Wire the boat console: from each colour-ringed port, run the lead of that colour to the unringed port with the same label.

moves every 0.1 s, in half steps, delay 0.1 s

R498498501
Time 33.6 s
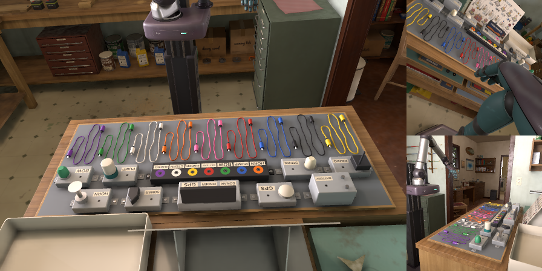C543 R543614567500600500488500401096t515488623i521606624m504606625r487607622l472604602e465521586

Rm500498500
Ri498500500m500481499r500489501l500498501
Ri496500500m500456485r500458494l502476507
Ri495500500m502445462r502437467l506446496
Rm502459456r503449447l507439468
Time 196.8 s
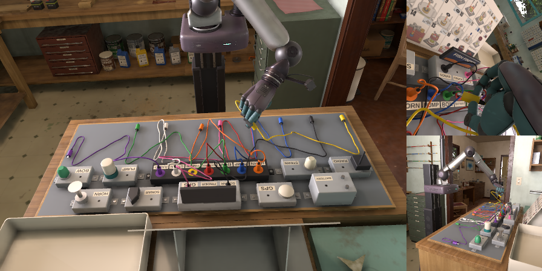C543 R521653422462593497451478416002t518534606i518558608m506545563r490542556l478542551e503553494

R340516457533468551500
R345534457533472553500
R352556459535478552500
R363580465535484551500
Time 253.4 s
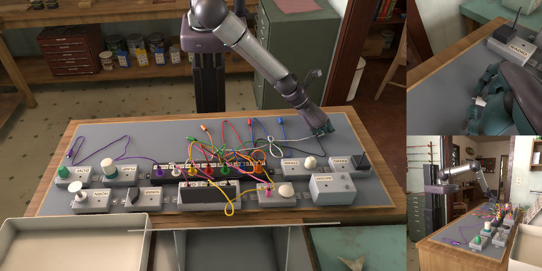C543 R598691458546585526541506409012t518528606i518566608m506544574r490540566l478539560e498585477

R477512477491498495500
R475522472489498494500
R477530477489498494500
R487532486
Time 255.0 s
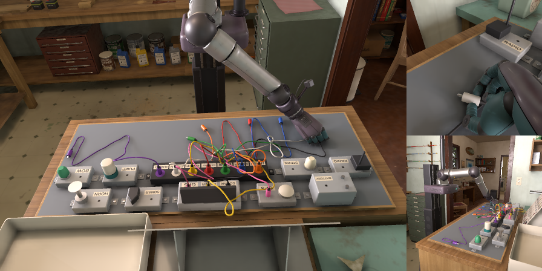C543 R594698453548585521543498410005t518531607i518558608m506544574r490540566l478539560e489598475

Rt501513493i503488493m500500497r500500497
Rt501514493i503487493m500500497l501501497
Rm500500497r500500497
Rt501514493m500500497r500500497l500500498
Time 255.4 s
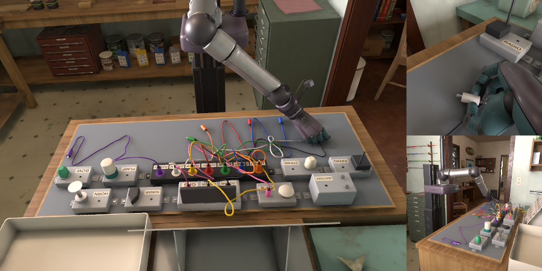C543 R594699453548585521543498410003t518533606i521557608m506544571r490540563l479540558e489598475

Ri503487493m500500497r500500497l500500498
Rm500500497r500500497l500500498
hold
Rt501514493m500500497r500501497l500501498
hold
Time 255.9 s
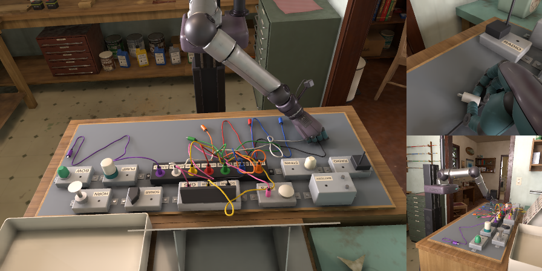C543 R594698453548585521543498410002t518533606i518557608m507544566r490540559l479540554e489598475

hold
R496474500498500501500m500501498r500501499l500501498
R491446493493500503500
R478416474475504513500
R462400455456508525500r499501499e532372530
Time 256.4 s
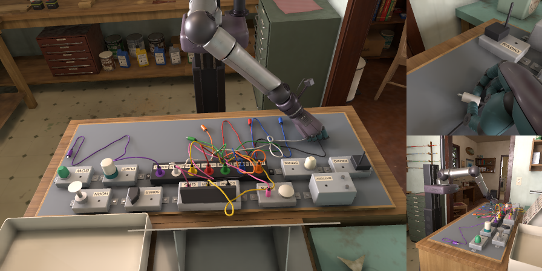C543 R594696452548585520543497410003t518533607i518557608m507545563r490542557l478542551e490595475

R447400436446514541500e570348548
R437408423447522553500e604344567
R434420415455528563500e633358583
R435428413464532568500e640388588
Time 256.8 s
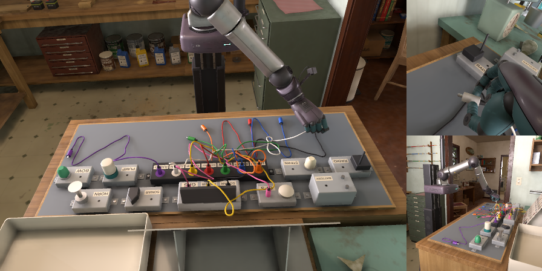C543 R586682443532595496539483410003t518533607i518557608m507545563r490542556l478542551e498573481

R436438412473532570500e632426581
R438446416481532573500e613464561
R439458417487532577500e593504534
R438470420493530581500
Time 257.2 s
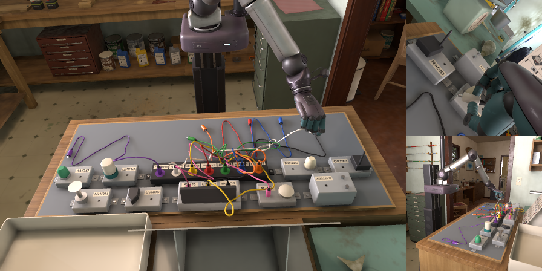C543 R575672428493597476531479407003t518533607i518557608m507545563r490542556l478542551e518559493

R437490424498528583500
R439510428503526584500
R446544440504524576500
R452574453504518566500
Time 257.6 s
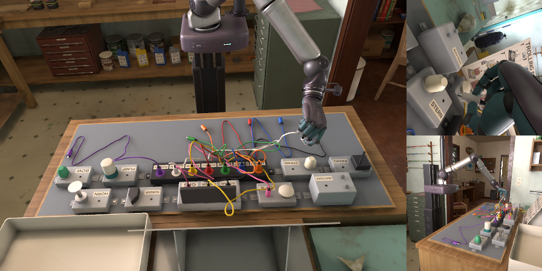C543 R563668414449584478523489403003t518533607i518557608m507545563r490542556l478542551e529567493

R464586472504512546500
R474578485
R485550495
hold
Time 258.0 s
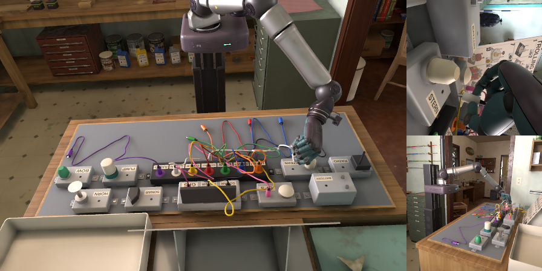C543 R556679408426565486516497401003t518533607i518557608m507545563r490542556l478542551e537587490

R496508502
hold
hold
hold
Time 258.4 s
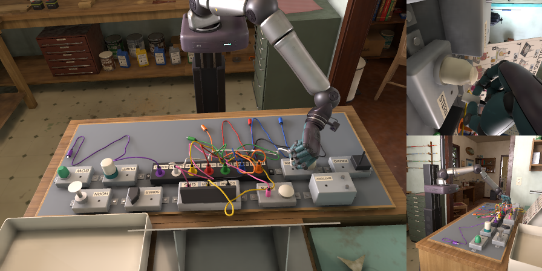C543 R555683408425564486516498401003t518533607i518557608m507545563r490542556l478542551e538590489

R496502500497500499500t502518490i504483489r500501500
R495506498496500500500t502519489i504482488
R495508498
R496506500
R496506502
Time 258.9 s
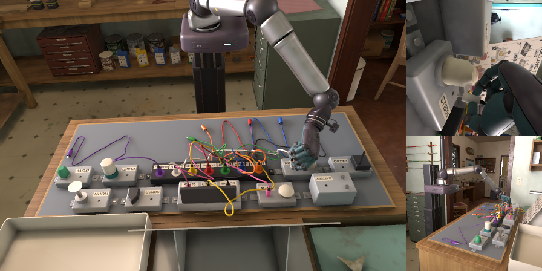C543 R555684408425564485516496401003t518533607i518557608m507545563r490543556l478542551e538591489

R496508502
R499510503
R499508503
R502506504
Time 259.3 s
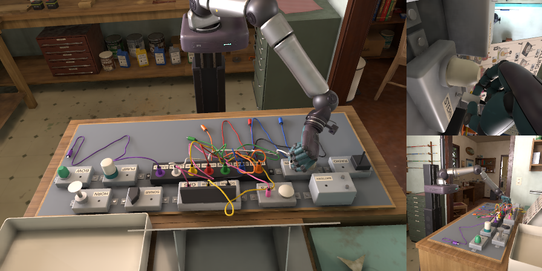C543 R555685407425564485516496401003t518533607i518557608m507545563r490543556l478542551e538592489

R504506505
R509506505
R512506508
R514506507
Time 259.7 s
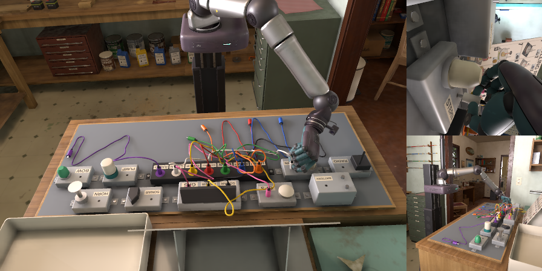C543 R555686407425564485516495401003t517534606i518557608m507545563r490543556l478542551e539593489

R512506508
hold
hold
hold
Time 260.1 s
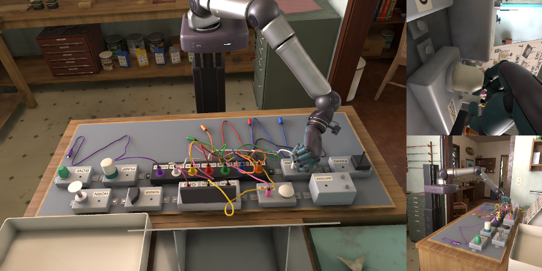C543 R557686408425564485516495401003t517534607i518557608m507545563r490543556l478542551e540595490

hold
hold
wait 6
Rt503520488i504481487
R500502504t504524484i505477483
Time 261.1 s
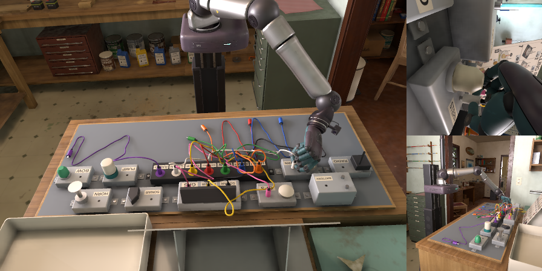C543 R557686408425564485516495401003t517534607i518557608m507545563r490543556l478542551e540595490

R498504505t504525484
R496508506
R496512506i505476482
R496514506
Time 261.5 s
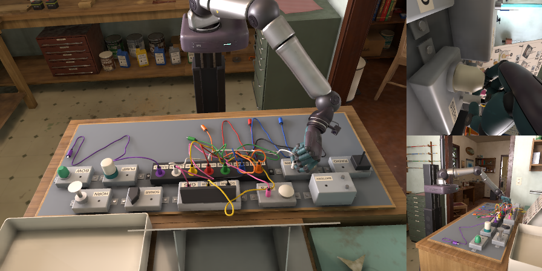C543 R557686408425564485516495401002t516534607i519557609m507545563r490543556l478542551e540595490

R499516507
R499516507
R501518506
R501518508
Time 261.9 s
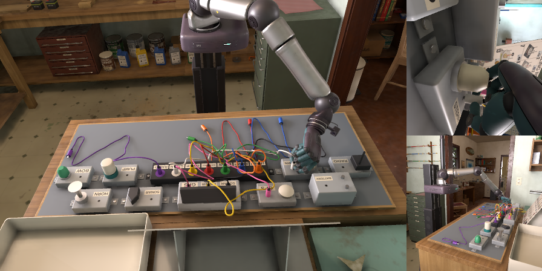C543 R557688408425564484516495401002t515535606i518558609m507545563r490543556l478542551e540596489

R501520508
R502524510
R502526510
R502522510
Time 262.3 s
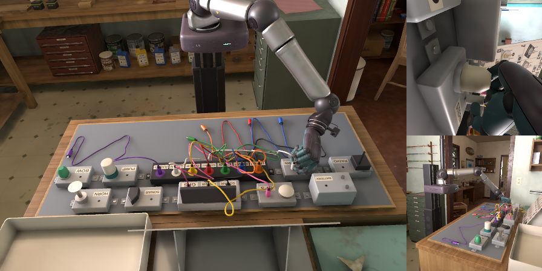C543 R557689408425564484516495401002t514535606i518558609m507545563r490543556l478542551e540597489

R498498501500500500500
hold
hold
hold
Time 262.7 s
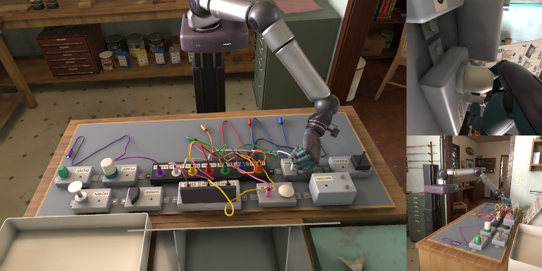C543 R557689408425564484516495401002t514534606i518557609m507545563r490543556l478542551e540598489

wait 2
R497498503t506523485i505477483
R501494506t505516491i503486489m500499504r500498502l501499502
R517478510500500496500t503495499i499508497m500500506r501496505l500499504
R532454515502500488500t500480503i497523501m500498508r500498508l501498508
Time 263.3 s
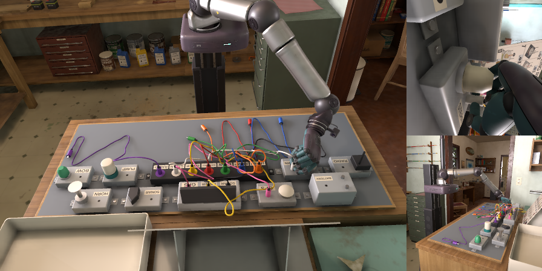C543 R557689408424564484516495401002t514534607i518557609m507545564r490543557l478541551e540597489

R528416521505500470500t500477503i497525502m500499508r500499508
R500388526508500451500t499483503i498517503r500501504
R452378529509504440500t500494500i499504500r500500502
R408382535509510440500i500499500
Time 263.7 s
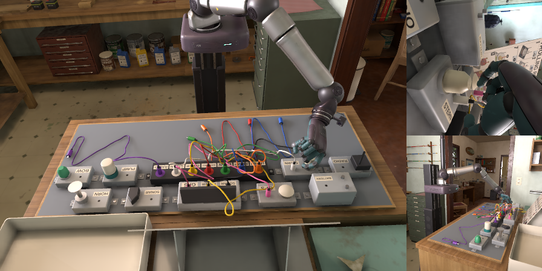C543 R562680410433573485516494401034t515513609i515581610m507543574r490540565l479539559e536585490

R376396535506518447500t500501500
R357412537502526460500
R346426537499532472500
R339438536496538484500e422416546
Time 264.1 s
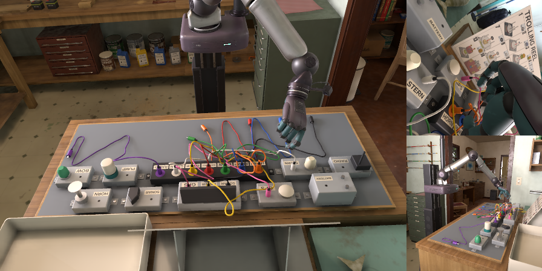C543 R546663415457590492507494400034t515513609i515580610m507543574r490540566l479539559e515558493

R335448535493540494500e440430547
R332456534491542499500
R331462533490544502500
R329468532488544503500t501505497i501494497
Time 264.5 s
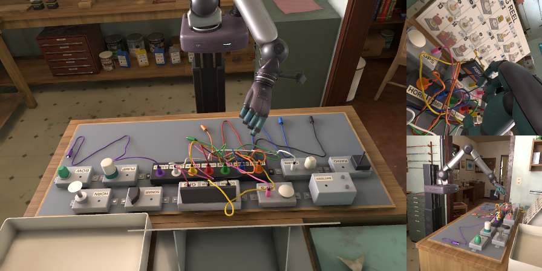C543 R521654421462592497485491402033t515514609i515580610m507543574r490540566l479539559e503545501

R329474532488544503500t502511497i502488498
R329478532486544504500t501512497
R329482532484544503500t501510499
R327486532481544502500t500502500i500499499
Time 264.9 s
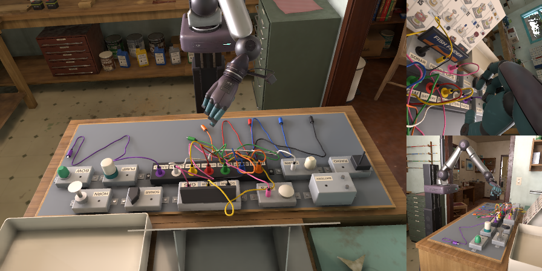C543 R494650426461592500462484409019t517523607i517570608m507543574r490540566l479539559e497539506

R327490532479544502500t500500499i501494497m500500499r500500499l500500499
R327496532478544500500t500496500i500497500m500501500r500501500l500499500
R329500532476542499500t501502500r500500501
R329504532475542498500t501507498i501494498m500500499r500500499l500500499
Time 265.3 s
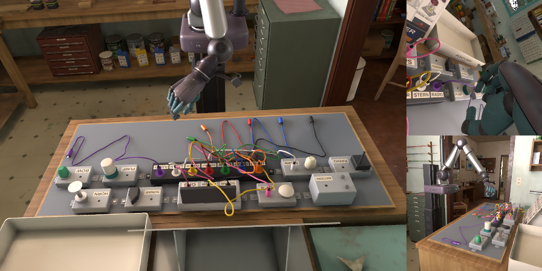C543 R467648431460592500442474423014t517525606i518565606m507543574r490540565l479539559e491537508

R329508532472540497500t500503500i500501500m499500500r500499500l500501500
R329512532472540495500r499500500
R329520532469538494500m500500501r500500501
R331524531466538491500
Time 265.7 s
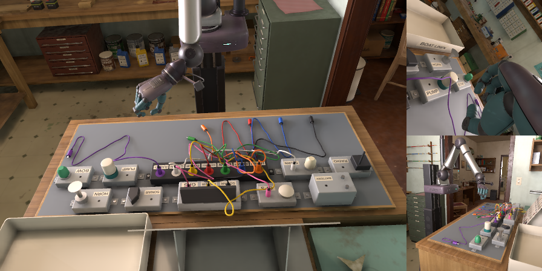C543 R440649435461592495426466442011t517529606i518565607m506544574r490540566l478539559e484538507

R331528531464536487500
R332534530463536485500
R332540530462534481500
R336548528459532476500
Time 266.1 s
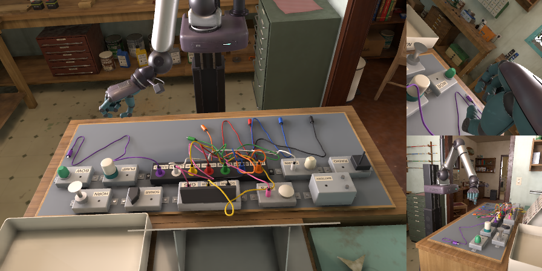C543 R413654439465593486414462466012t517528606i518566608m506543574r490540566l478540559e473543504

R337556530457530470500
R341566530457528464500
R349578529456528458500
R359592527456526453500
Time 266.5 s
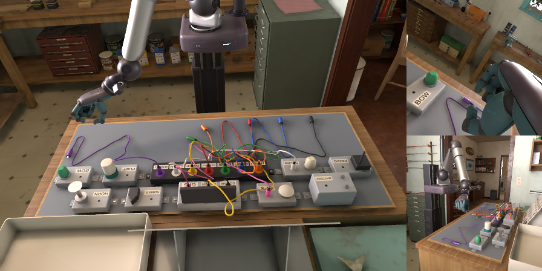C543 R387662443475592470405471489012t517528606i518566608m506543574r490540566l478540559e457551504

R379610523459522450500
R402620520464516452500
R436612514474510465500
R466592508
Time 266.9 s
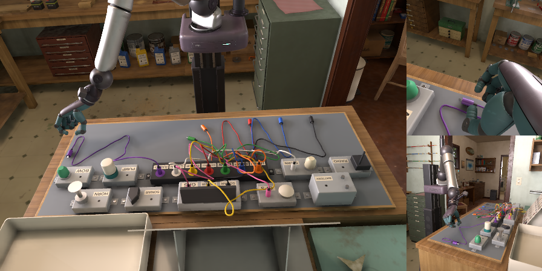C543 R367679446494588452400496505012t517528606i518566608m506543574r490540566l478540559e434565510

R488558503494502492500
hold
hold
hold
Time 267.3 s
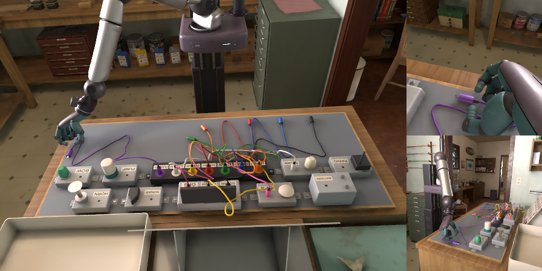C543 R363691447500585447400505508012t517528606i518566608m506543574r490540566l478540559e425576514

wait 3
R504498500
R506498499
hold
hold
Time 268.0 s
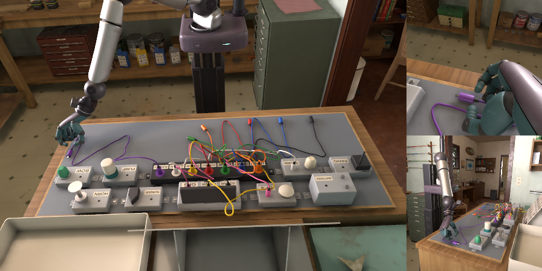C543 R363691447500585447400505508012t517528606i518566608m506543574r490540566l478540559e425576514

hold
hold
R492504497499494507500
R485512489499488513500
R482524488499488513500
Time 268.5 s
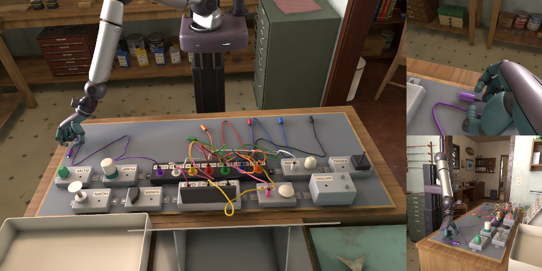C543 R363691446500585447400505507012t517528606i518566608m506543574r490540566l478540559e425577514

R485528491500490511500e471546519
R494530496e478540514
R498528501e484532509
R501518502e491522504
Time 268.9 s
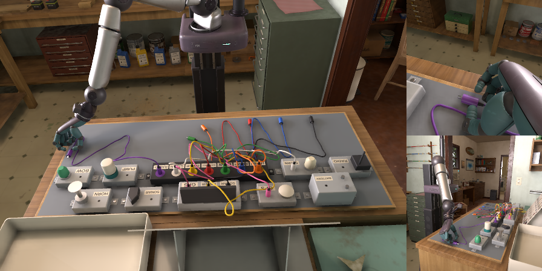C543 R361696444498585447400499501012t517528606i518566608m506543574r490540566l478540559e420583517

R503510501e496514500
Re498506501
Rt500505500i500495500
hold
